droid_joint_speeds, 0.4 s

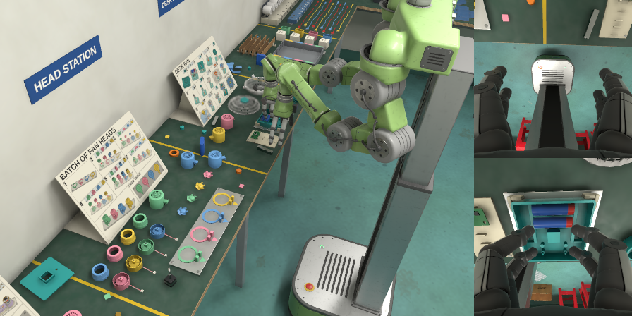R joints 16 8 52 25 143 110 -141, 527 -331 56, -10 0 -99, 0 -100 0, 52, tips 19 -34 147, 18 34 147, -18 33 147, -18 -33 146. L joints -32 -33 87 58 121 147 -117, 389 5 210, 0 0 -100, 0 -100 0, 126, tips 18 74 147, 18 -74 147, -18 -74 147, -18 74 147. Torso joints 785. Base. Camera 72 1331 1197, 27 -72 -64, -93 -37 3

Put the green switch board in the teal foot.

[-0.25, -0.38, 0.30, 0.26, 0.03, 0.04, 0.24, 0.45, 0.000, -0.023, 0.000, 0.000, 0.022, 0.000, 0.000, 0.024, 0.000, 0.000, -0.026, 0.000, 0.00, 0.01, -0.02, 0.01, 0.01, -0.02, 0.01, 0.00, 0.000, 0.000, 0.000, 0.000, 0.000, 0.000, 0.000, 0.000, 0.000, 0.000, 0.000, 0.000, 0.005, 0.000, 0.000, 0.000]
